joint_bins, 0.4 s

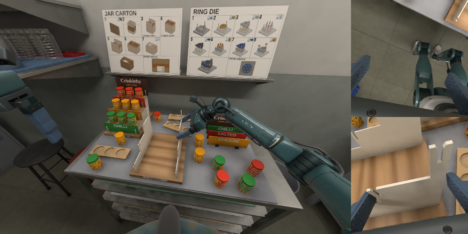R joints 57 33 -52 90 -89 67 -38, 534 -46 132, 14 74 -66, 98 -19 -1, 104. L joints 3 125 26 123 -46 92 -139, 296 294 331, 0 0 -100, 0 -100 0, 110. Torso joints 406. Base. Head -2 36. Camera 117 -4 500, 81 -3 -59, -4 -100 0

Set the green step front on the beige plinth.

131 139 134 135 137 136 128 241 128 128 128 128 128 128 128 255 128 128 128 128 128 128
